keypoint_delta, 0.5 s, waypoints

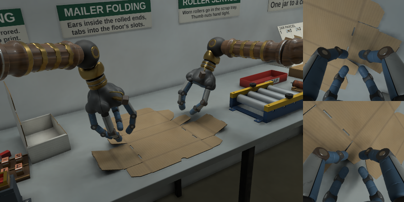R 124 431 951, -48 84 -26, -47 0 88, 43, tips 0 -31 179, 31 0 179, 0 31 179, -31 0 179. L -141 399 728, 21 97 11, 4 10 -99, 43, tips 0 31 179, 31 0 179, 0 -31 179, -31 0 179. Base. Camera 1283, -3 38 93, 100 8 0

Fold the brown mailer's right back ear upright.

R500501500497499504502499496t500501500i499500500m500499500r500500500 L565516553452503486484511474t500499500i500500500m500500500r500500500 B500500500
